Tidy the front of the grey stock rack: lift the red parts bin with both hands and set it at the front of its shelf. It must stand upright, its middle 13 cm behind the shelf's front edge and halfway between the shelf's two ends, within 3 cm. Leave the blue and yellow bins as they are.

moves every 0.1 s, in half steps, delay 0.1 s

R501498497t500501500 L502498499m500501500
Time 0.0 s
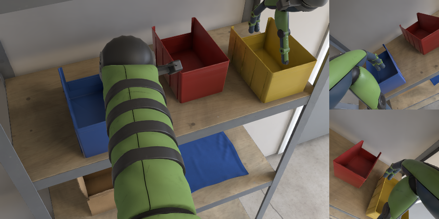C548 R563634427500600500463500593118t515473641i523610644m506610644e655589354 L478639374500600500537500407118t515528641i523390644m506390644e506592257

R499500498t500506502i500494500m500494500 L504500505503504501500t500495502i500506500m500506500
R496502499503500501500t500511502i500488500m500488500 L506502517503510503500t500489502i500512500m500512500
R490506501505500502500t500511504i500488500m500488500 L510504535508520506500t500489502i500512500m500512500
R484510503508500504500t500512501i500488500m500488500 L514506552512530509500t500491503i500512500m500512500
R480512505510500505500t500510500i500488500m500488500 L519508565515538512500t500490500i500512500m500512500
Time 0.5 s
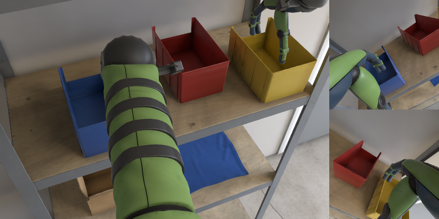C548 R562635427499600501463499593100t515483644i523598644m506599644e655589355 L479640377498600502531503405100t515517643i523402644m506402644e504592259

R479514505512500504500t500506498i500488500m500488500 L521512573515544514500i500512500m500512500
R479514505512500504500t500505499i500488500m500488500 L520512576517544513500t500495498i500512500m500512500
R479514505512500504500t500506501i500488500m500488500 L521512577517546513500t500496500i500512500m500512500
R477514506512500504500i500488500m500488500 L521510577519544512500t500493499i500512500m500512500
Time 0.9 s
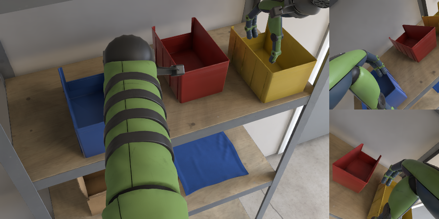C548 R558637429497600507463492593078t515489646i523583644m506583644e654589355 L482642390493599512508512401079t515511646i523417644m506417644e499591265

R477516506512500504500t500508499i500488500m500488500 L521510577518546515500t500490499i500512500m500512500
R477516506512500504500t500506500i500489500m500489500 L518512576520544514500t500493501i500511500m500511500
R479516505510500505500t500509501i500495500m500495500 L518512576518546515500t500491501i500505500m500505500
R479516505511500507500t500512502i500496500m500496500 L518512576517544513500t500488502i500504500m500504500
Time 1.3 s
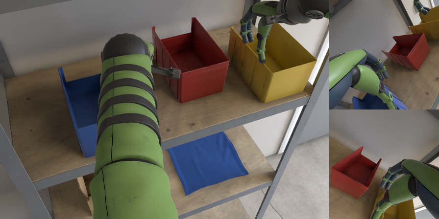C548 R554640431495599514464485592051t515502645i523567644m506568644e653588356 L485644404490596525479522405052t515500645i523433644m506433644e494591273

R479514505513500506500t500512501 L521512577517546513500t500488501
R479514505513500506500t500501500m500499500 L519510578519544512500t500489501
R479514505512500504500t500507501i499494498m500496499 L518512576519546512500t500494501i499505499m500503499
R477514506512500504500t499503500i500501500m500499500 L516512577519546512500t500499500i500499500m501500500
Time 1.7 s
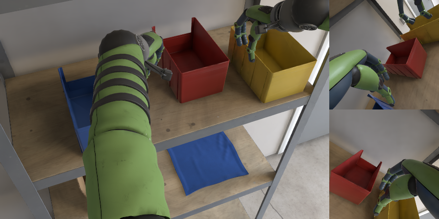C548 R550642432492598520464478591041t515510646i523565644m506566644e652588356 L488645416490593534458527414038t515487646i523435644m506434644e491590284

R479516505512500504500t500505500i500501500 L518512576518546515500t500498500i500501500m500501500
R477516506512500504500t500501500i500501500 L518510576518546515500i501497500m500499500
R479514505510500505500t500502500i500501500m500501500 L516510577518544515500i500499500
R478514504510500505500 L516512577519546512500m500499500
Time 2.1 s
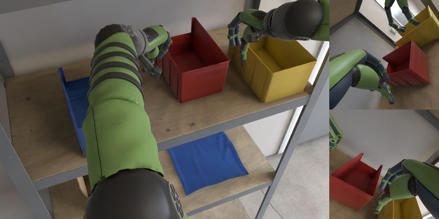C548 R546645434490596526465472589035t515515647i523565643m506565644e649588358 L490647429493589545436530430035t515485647i523435644m506435643e490591297

R478514504510500505500 L517512579519546512500
R476516504513500506500 L517512579519546512500
R477516506513500506500 L517512579518544515500
R479516505512500504500 L516512577517544513500
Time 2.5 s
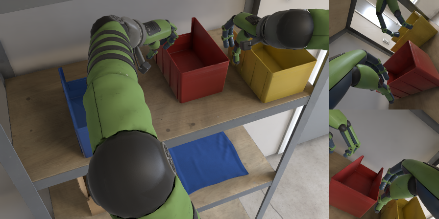C548 R542647435487594532466466587035t515516646i523566643m506566644e647588359 L493649442500584554418531451035t515484647i523434644m506434643e488594312

R479514505512500504500 L516512575517544513500
R480512505510500505500 L513510567517540511500
R484510502508500504500 L511508555514534510500
R489506500505500502500 L507506538509522507500
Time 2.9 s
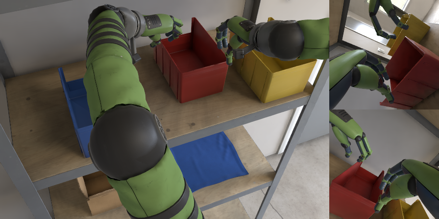C548 R539650437485592537467460585035t515516646i523566643m506566644e644588361 L496651455507579561408528474035t515484647i523434644m506434643e485600327

L507502521506512504500
R499500498 L505500507
hold
hold
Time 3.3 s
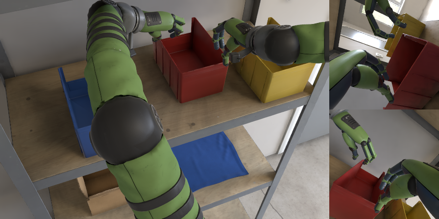C548 R537650437485591539467458585035t515516646i523566643m506566644e644588361 L497652459510577562405527482035t515484647i523434644m506434643e485602330

hold
hold
hold
R503496497 L503496497
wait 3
R501500497 L501500497
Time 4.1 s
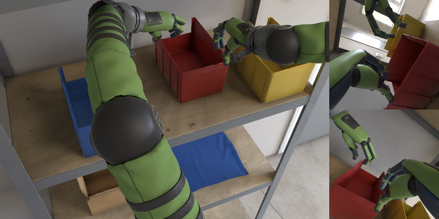C548 R538650437485591539467458585035t515516646i523566643m506566644e644588361 L497651458510577563405527482035t515484647i523434644m506434643e485601330

R501512497t500505500i500496500m500495500 L499510504t499495500i500505500m500505500
R501526497 L497524510
R500544500t500505500i500496500m500495500 L494540519i500505500m500505500
R500556500t500505500i500496500m500495500 L492552526t500495500i500505500m500505500
R500558500t500505500i500496500m500495500 L492554526t500495500i500505500m500505500
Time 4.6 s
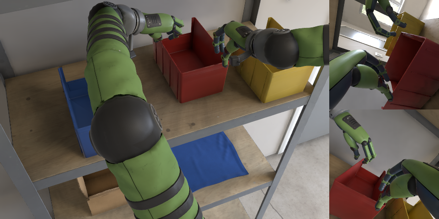C548 R537655437485591539467458585025t515521647i523562643m506560644e642589362 L496656460510577562405527482025t515479647i523439644m506440644e484604333

R502554499t500505500i500496500m500495500 L493548524i500505500m500505500
R502542499t500505500i500496500m500495500 L496540518t500496500i500505500m500505500
R502534499t500505499i500496500m500495500 L496530514t501500500i500505500m500505500
R502520499i500496500m500495500 Lt500501500i500505500m500505500
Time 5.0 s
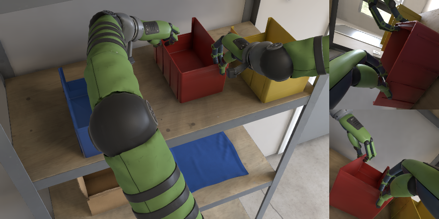C548 R537664437485591539467458585011t515528646i523556644m506553644e640589364 L495664465510577562405527482013t515475647i523447644m506447644e482607338

Rt500504499i500496500m500495500 L499508504i500505500m500505500
Rt500505499i500496500m500495500 Lt500501500i500505500m500505500
Rt499500500i500496500m500499500 Li500505500m500505500
Ri500496500m500500499 Lt500497500i500501499m500501499
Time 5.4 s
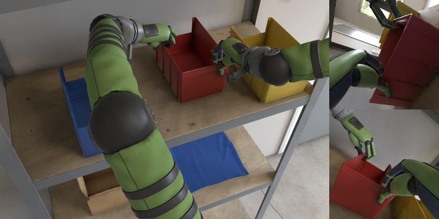C548 R537665437485591539467458585002t515533646i523552644m506550645e640589364 L494665465510577563405527482009t515476647i523452644m506452644e482607338

Rt500501500i500501500m500498499 Lt501487500i499506497m500502498
R501492497t501514499i499495497m500494497 L501492497t501476498i497511493m500505496
R501480496t502526497i498489494m500491496 L501480496t502470497i496516492m499509496
R496462489t503533495i497484492m499489495 L498460488t502474497m499509496
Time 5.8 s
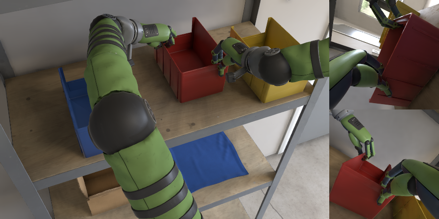C548 R537665438485591539467458585001t515534646i523550643m506549644e640589364 L494665466510577563405527482001t515469647i523454643m506453643e482607338

R489440476 L493440475t502473496i496518491m499511495
R480434454m499489494 L482434453
R468442428503498501500 L470442428
R457458409 L459462406i491514492
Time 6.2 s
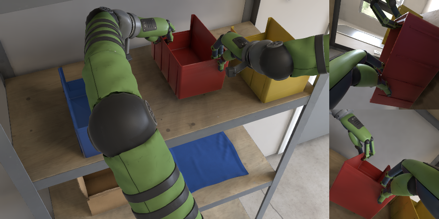C548 R536657434485591538467459585000t515535646i523550643m506549645e641588361 L492657462510577563405527482000t515470647i528456643m506455643e482604332

R451476396 L452478394
R450488393502498499500 L451492392
R451498396 L453500396t503472496i493516491
R457502409 L460502410498498501500
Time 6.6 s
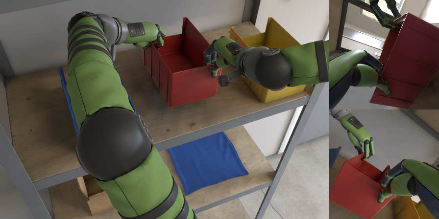C548 R528654418484591539466458584000t515535646i524550643m506550645e638588359 L484653446510577563405527482000t514470647i525455643m506455643e481599319

R466502427 L470502428
R478500450 L481502452
R488500472
L498500488
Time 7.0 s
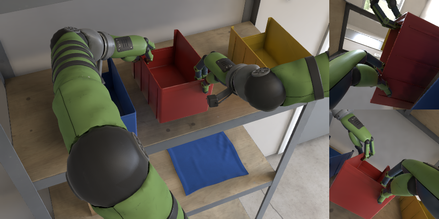C548 R523654407485591539466458584000t515535646i524550643m506549645e634587359 L479654435510577563406527481000t515470647i528456643m506455643e481597311

hold
hold
Lt503471496i491516491
R501498497 L503500497
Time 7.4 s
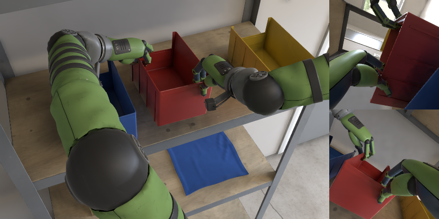C548 R522655407485591539466458584000t515535646i524550643m506549645e633587359 L479654434510578562406527481000t515470647i527456643m506455643e481597311

R501512496 L503514497
R501530496 L502532495
R500544494t505530494 L502546495
R500548494 L501550496
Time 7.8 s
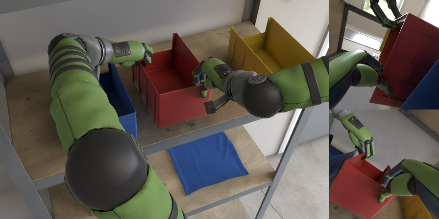C548 R522658406485591539466458584000t515535646i524550643m506549645e632587359 L479658434510578562406527482000t514469646i523455643m506455643e480597312

R501542496 L501542497
R501532497 L503534497
R502518499 Lt505472497
hold
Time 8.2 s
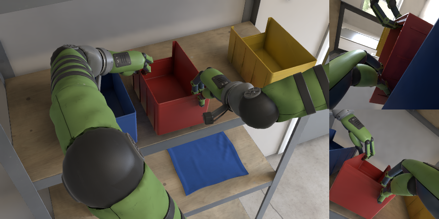C548 R522665406485591539466458584000t515535646i524549643m506549644e630588360 L478664433510578562406527482000t514469647i524455643m506454643e479598313

L504502499
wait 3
Rt502515499i498492497m500494498 Lt502486499i497509496m500505498
Rt499500500i500499500m500499500 Lt500501500i500501500m500501500
Rt500499500i500501500m500501500 Li500499500m500499500
Rt500499500i500502499m500502499 Lt500501500i500498499m500498499
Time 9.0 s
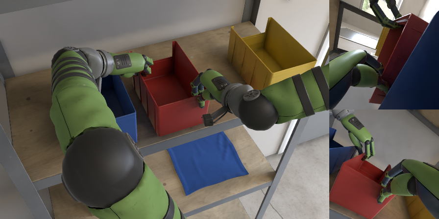C548 R522665406485591539466458584001t515533646i524550644m506550645e629588360 L479665433510578562405527481002t515471647i524454644m506454644e479598313

Rt500499500i500502499m500503499 Lt500501500i500498499m500498499
Rt500498501i500503500m500503500 Lt500502501i500497500m500497500
Rt500492501i500507501m500506500 Lt500505500i500491500m500492500
Ri500506501m500504500 Lt500506499
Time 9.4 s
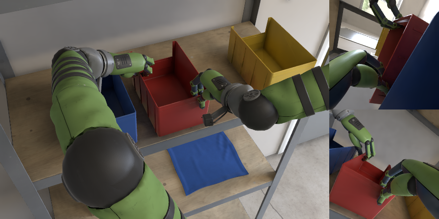C548 R522665406484591539466458584007t515531646i524553643m506553644e629588360 L479665433510578562405527481008t515473648i524451643m506451643e479598313

Rt500495500i499502501 Lt500503499i500495500m500494500
Lt500499499
Lt500497500
Lt500497500
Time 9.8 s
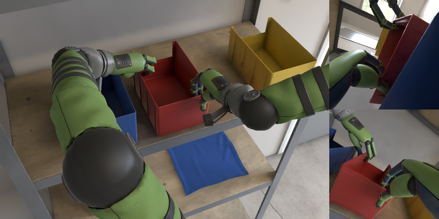C548 R522665406484591539466458584016t515525647i523557644m506557644e629588360 L478665433510578562405527481017t515476647i524444643m506443643e479598313

R501492497t500494500i500506500m500506500 L503492497t500499500i499499501
R502480499t500489500i500511500m500512500 L504482494
R504454499t500484499i500516499m500515499 L507460485
R506428498t500482499i500517500m500516500 L511436471
R510410492t500482498i500518500m500517500 L516420448t500506500i500494500m500494501
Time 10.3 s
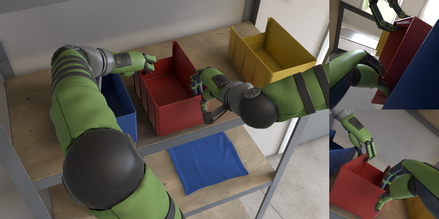C548 R522661406485591539466458584042t515512646i523570644m506570644e631588359 L479662432509578562405527481017t515475647i523443644m506443643e480597310

R519410483t500484497i500516500m500516500 L518414424t500512500i500489500m500488501
R529422473i500510500 L520426400t500516499i500484499m500484500
R539442467 L522440382t500518498i500483499m500484499
R546462461 L524458371t500518498i500482500m500483500
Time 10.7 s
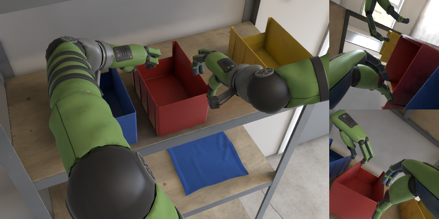C548 R524648404484591539466458584077t515496644i523588644m506588644e638587356 L481649421509577563405527481044t515488646i523430644m506430644e486592296

R551476457 L525470366t500516497i500485500m500484500
R552484456 L524480369
R554492455 L521486374m500495500
R548496462 L518492390m500499500
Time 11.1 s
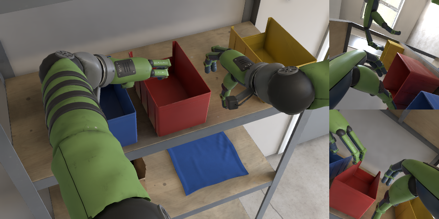C548 R532644397484591539466458584078t515495644i523588644m506588644e647587352 L484645400509577563405527481077t515504644i523412644m506412644e493591277

R540498469 L516494412e530506424
R526498478 L511496441
hold
L504498486
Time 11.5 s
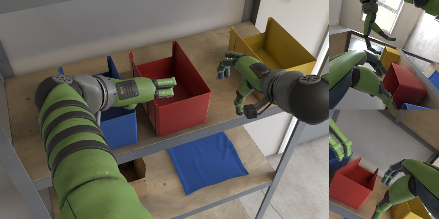C548 R538644392484590540466457584078t515495644i523588644m506588644e651587350 L487644386509577563405527481078t515505644i523412643m506411644e497591266

hold
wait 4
L503500501
hold
hold
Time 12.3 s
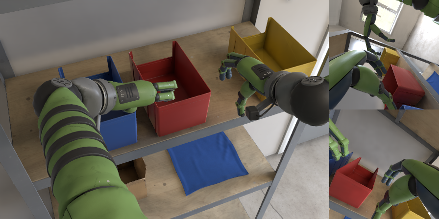C548 R538644392484591539466458584078t515495644i523588644m506588644e651587350 L487644386510578562405527481078t515505644i523412643m506411644e498591266

hold
hold
hold
L502498499
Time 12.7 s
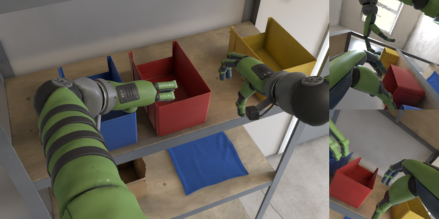C548 R538644392484591539466458584078t515495644i523588644m506588644e651587350 L487644386510578562405527481078t515505644i523412643m506411644e497591266

hold
hold
hold
hold
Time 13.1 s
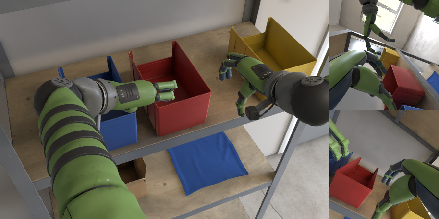C548 R538644392484591539466458584078t515495644i523588644m506588644e651587350 L487644386510578562405527481078t515505644i523412643m506411644e497591266

hold
hold
hold
hold
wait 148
done
